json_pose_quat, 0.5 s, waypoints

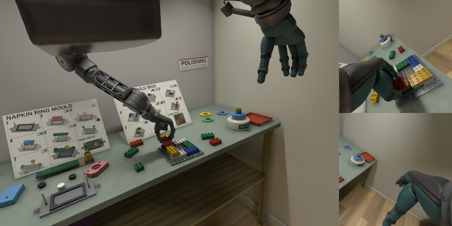R 389 -113 354, 0 0 -100, 100 0 0, 96, tips 15 -12 123, 21 106 124, 4 106 125, -13 107 122. L 256 280 66, 0 0 -100, -100 2 0, 27, tips 14 -24 124, 23 -65 126, 6 -66 125, -10 -43 56. Base. Camera -63 -375 430, 45 84 -32, 86 -50 -9
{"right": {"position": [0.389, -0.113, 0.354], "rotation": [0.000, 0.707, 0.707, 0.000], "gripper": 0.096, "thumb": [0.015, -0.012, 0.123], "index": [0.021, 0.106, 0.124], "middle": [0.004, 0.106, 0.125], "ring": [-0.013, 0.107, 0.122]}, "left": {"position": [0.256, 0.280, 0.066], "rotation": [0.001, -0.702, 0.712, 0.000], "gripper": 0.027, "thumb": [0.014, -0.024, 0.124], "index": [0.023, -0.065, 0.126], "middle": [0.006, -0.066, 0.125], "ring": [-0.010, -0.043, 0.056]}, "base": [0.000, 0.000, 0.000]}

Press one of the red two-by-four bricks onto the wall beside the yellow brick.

{"left": {"position": [0.256, 0.279, 0.051], "gripper": 0.012, "thumb": [0.017, -0.041, 0.119], "index": [0.022, -0.055, 0.123], "middle": [0.006, -0.060, 0.123]}}
